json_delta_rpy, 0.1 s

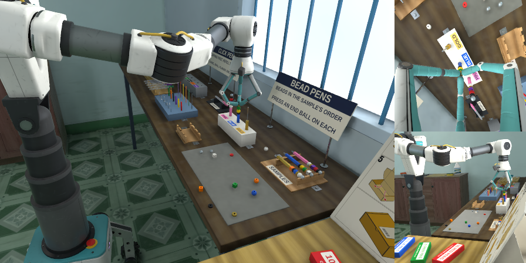R 693 21 96, 0 0 -100, -62 78 0, 6, tips 0 -7 167, 9 5 167, -9 6 167. Base. Camera 332 -883 506, 19 87 -46, 98 -22 0

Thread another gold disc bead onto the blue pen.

{"arm": {"position": {"x": 0.8, "y": -0.1, "z": 0.2}, "rotation": {"roll": 0.1, "pitch": 0.1, "yaw": 0.0}, "grip": 0.00}}
